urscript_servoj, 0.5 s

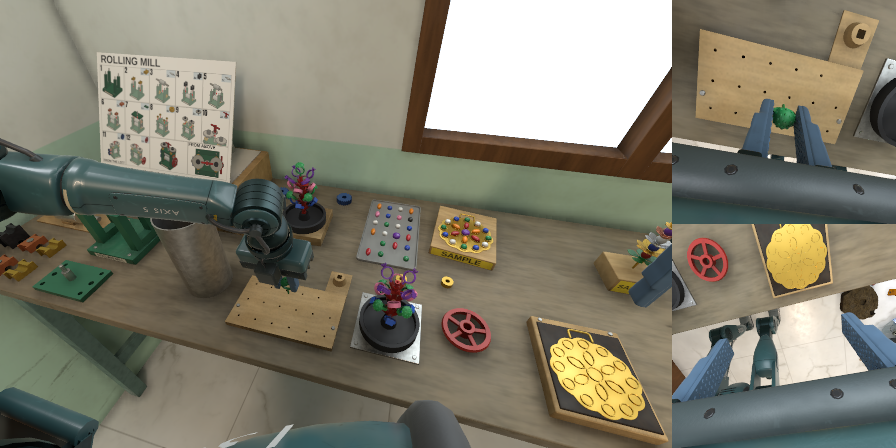R joints -26 123 35 117 -63 80 -138, 377 -299 286, 0 0 -100, 0 -100 0, 110. L joints 90 53 -107 120 -108 72 -108, 414 206 98, 17 0 -98, 3 -100 0, 22. Torso joints 460. Base. Head 16 41. Camera 110 23 546, 72 20 -66, 27 -96 0
servoj([-0.4625, 2.1397, 0.6025, 2.0478, -1.0915, 1.4017, -2.4083]) # right
rq_move(0) # right
servoj([1.5723, 0.9308, -1.8588, 2.0986, -1.8874, 1.2651, -1.8825]) # left
rq_move(204) # left
set_torso([0.460])
set_base([0.000, 0.000, 0.0000])
set_head([0.2757, 0.7213])

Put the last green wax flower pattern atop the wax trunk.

servoj([-0.4676, 2.1376, 0.5987, 2.0521, -1.0983, 1.3940, -2.4062]) # right
servoj([1.6759, 0.6011, -1.7393, 1.9892, -1.7018, 1.4156, -1.7200]) # left
rq_move(206) # left
set_torso([0.463])
